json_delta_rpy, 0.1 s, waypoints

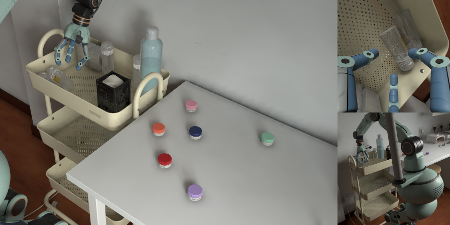R 468 89 49, -40 12 -91, -19 96 21, 64, tips 0 -40 147, 34 20 147, -35 20 146. Base. Camera -433 -831 821, 69 37 -62, 52 -85 6

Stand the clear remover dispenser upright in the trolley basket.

{"arm": {"position": {"x": -13.7, "y": 3.4, "z": -34.5}, "rotation": {"roll": -0.1, "pitch": -0.1, "yaw": 0.2}, "grip": 0.44, "thumb": {"thumb_x": 0.0, "thumb_y": -0.1, "thumb_z": 0.0}, "index": {"index_x": 0.2, "index_y": 0.0, "index_z": 0.0}, "middle": {"middle_x": 0.4, "middle_y": -0.1, "middle_z": 0.8}}, "base": {"forward": -0.7, "left": 0.1, "turn_left": 0.0}}
